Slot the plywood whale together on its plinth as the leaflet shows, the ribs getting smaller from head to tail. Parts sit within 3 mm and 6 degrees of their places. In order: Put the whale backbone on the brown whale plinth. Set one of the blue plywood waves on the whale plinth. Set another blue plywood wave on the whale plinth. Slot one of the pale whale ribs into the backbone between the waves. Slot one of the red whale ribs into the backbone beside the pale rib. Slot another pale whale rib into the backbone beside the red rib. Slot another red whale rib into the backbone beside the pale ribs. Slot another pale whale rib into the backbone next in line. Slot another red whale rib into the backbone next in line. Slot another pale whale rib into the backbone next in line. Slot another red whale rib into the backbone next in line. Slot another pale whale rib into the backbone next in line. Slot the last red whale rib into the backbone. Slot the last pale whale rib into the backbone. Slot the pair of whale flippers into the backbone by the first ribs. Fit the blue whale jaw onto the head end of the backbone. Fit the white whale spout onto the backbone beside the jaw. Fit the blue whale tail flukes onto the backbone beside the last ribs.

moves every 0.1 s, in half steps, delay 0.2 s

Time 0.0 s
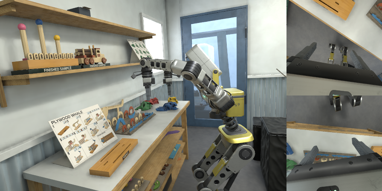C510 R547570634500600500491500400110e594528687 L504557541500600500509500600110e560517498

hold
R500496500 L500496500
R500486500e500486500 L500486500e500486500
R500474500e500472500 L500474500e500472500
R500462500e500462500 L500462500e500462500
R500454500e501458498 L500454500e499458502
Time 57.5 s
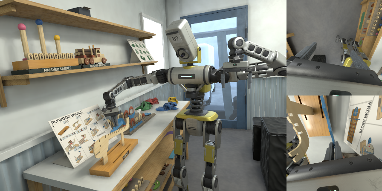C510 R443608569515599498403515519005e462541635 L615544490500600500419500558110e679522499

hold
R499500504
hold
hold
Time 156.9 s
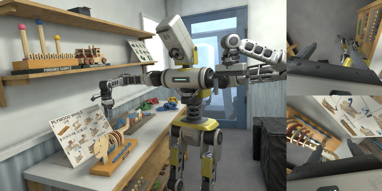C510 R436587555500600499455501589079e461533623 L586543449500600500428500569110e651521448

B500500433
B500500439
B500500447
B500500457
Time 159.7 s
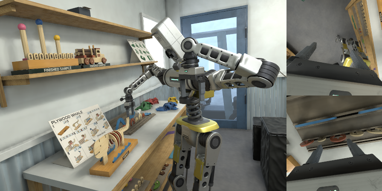C510 R463613645500600499537500593079e520520668 L548543450500600500458500591110e608521425

hold
hold
hold
hold
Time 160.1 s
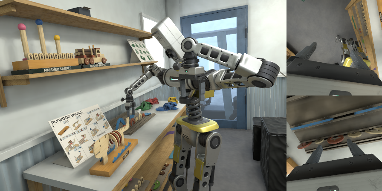C510 R463615647500600499539500592079e521521668 L549543450500600500458500591110e608521425

hold
R504504501503500499500
R508512502503502499500
R508524502502502501500
R503536503
R500548500
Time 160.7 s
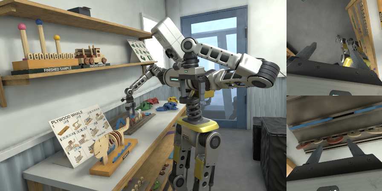C510 R464616647501600500540499592079e520521668 L548543450500600500458500591110e608521425

R500554500
R500546500
R500532500
R500516500
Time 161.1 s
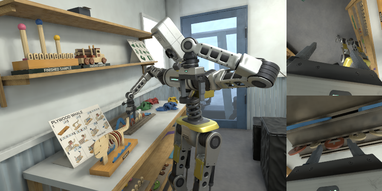C510 R465625648501600501540499592079e516524667 L548543450500600500458500591110e608521425

hold
hold
R500500500500500500460
R500500500500500500460
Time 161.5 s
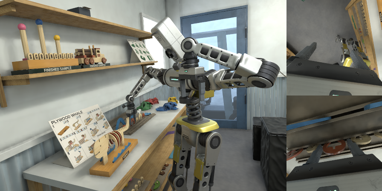C510 R465630648501600501540499592079e513525666 L548543450500600500458500591110e608521425

R500500500500500500460
R500500500500500500490
R500500500500500500490
R500500500500500500490
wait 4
R500484500
R499464497
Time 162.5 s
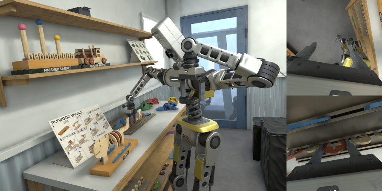C510 R465630648501600501540499592068e513525666 L548543450500600500458500591110e608521425

R497442489500496500500
R496428473500490500500
R495432444500478500500
R492442415500466500500
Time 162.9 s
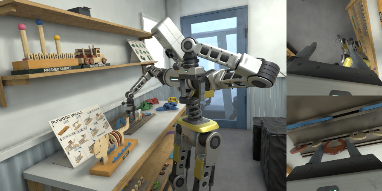C510 R464620646500600501538499592068e517523667 L548543450500600500458500591110e608521425

R490450402499462497500e476522496
R488452401499462497500
R488452401500462500500
R491452400500460500500
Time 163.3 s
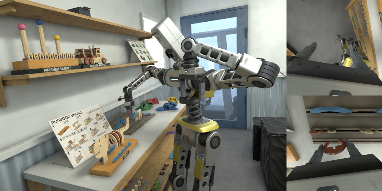C510 R463608628501600501515499599068e516523667 L548543450500600500458500591110e608521425

R491452400500460500500
R488452401498462499500
R488452401499462497500
R490452402501462498500
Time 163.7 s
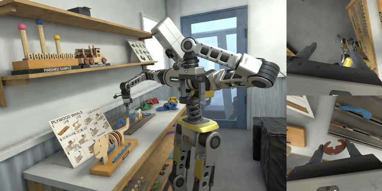C510 R460597606500600501485499599068e505529663 L548543450500600500458500591110e608521425

R490454402500462500500
R490456402500462500500
R488460401500462500500e424510424
R488468401498460499500e429506414
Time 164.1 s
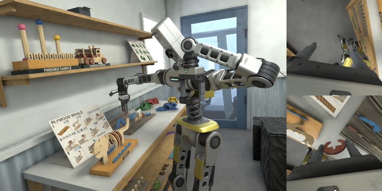C510 R458587585500600501457499590068e488536653 L548543450500600500458500591110e608521425

R490482402500462500500
R490496402500462500500
R490506402498462499500
R490514402498462499500
